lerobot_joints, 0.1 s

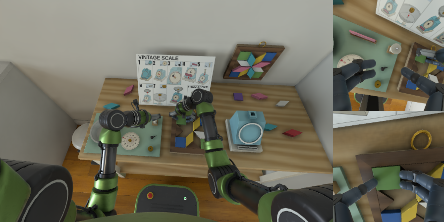R joints -12 11 92 39 -92 108, 522 -52 829, 0 0 -100, 0 -100 0, 42, tips 0 -30 128, 12 29 131, -12 29 131. L joints -2 -14 134 43 -83 110, 442 124 941, 37 -10 -92, 25 -95 20, 48, tips 0 33 130, 12 -32 131, -12 -32 131. Torso joints 631. Base. Camera 100 5 1621, 51 4 -86, 7 -100 0
{"right_j1.pos": -12.4, "right_j2.pos": 11.1, "right_j3.pos": 92.0, "right_j4.pos": 39.2, "right_j5.pos": -92.0, "right_j6.pos": 107.8, "right_grip.pos": 33, "right_thumb_x.pos": 0.0, "right_thumb_y.pos": -29.7, "right_thumb_z.pos": 128.3, "right_index_x.pos": 11.5, "right_index_y.pos": 28.9, "right_index_z.pos": 130.6, "right_middle_x.pos": -11.5, "right_middle_y.pos": 28.9, "right_middle_z.pos": 130.6, "left_j1.pos": -1.7, "left_j2.pos": -14.4, "left_j3.pos": 133.6, "left_j4.pos": 42.7, "left_j5.pos": -83.0, "left_j6.pos": 109.9, "left_grip.pos": 38, "left_thumb_x.pos": 0.0, "left_thumb_y.pos": 33.0, "left_thumb_z.pos": 129.7, "left_index_x.pos": 11.5, "left_index_y.pos": -32.2, "left_index_z.pos": 130.5, "left_middle_x.pos": -11.5, "left_middle_y.pos": -32.2, "left_middle_z.pos": 130.6, "t1.pos": 630.5, "forward.pos": 0.0, "left.pos": 0.0, "turn_left.pos": 0.0}

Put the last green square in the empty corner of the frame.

{"right_j1.pos": -12.5, "right_j2.pos": 11.0, "right_j3.pos": 92.2, "right_j4.pos": 39.1, "right_j5.pos": -92.0, "right_j6.pos": 107.9, "right_grip.pos": 36, "right_thumb_x.pos": 0.0, "right_thumb_y.pos": -32.3, "right_thumb_z.pos": 129.3, "right_index_x.pos": 11.5, "right_index_y.pos": 30.9, "right_index_z.pos": 130.7, "right_middle_x.pos": -11.5, "right_middle_y.pos": 30.9, "right_middle_z.pos": 130.7, "left_j1.pos": -1.7, "left_j2.pos": -14.4, "left_j3.pos": 133.6, "left_j4.pos": 42.7, "left_j5.pos": -83.0, "left_j6.pos": 109.9, "left_grip.pos": 38, "left_thumb_x.pos": 0.0, "left_thumb_y.pos": 33.0, "left_thumb_z.pos": 129.7, "left_index_x.pos": 11.5, "left_index_y.pos": -31.9, "left_index_z.pos": 130.6, "left_middle_x.pos": -11.5, "left_middle_y.pos": -31.9, "left_middle_z.pos": 130.6, "t1.pos": 630.4, "forward.pos": 0.0, "left.pos": 0.0, "turn_left.pos": 0.0}
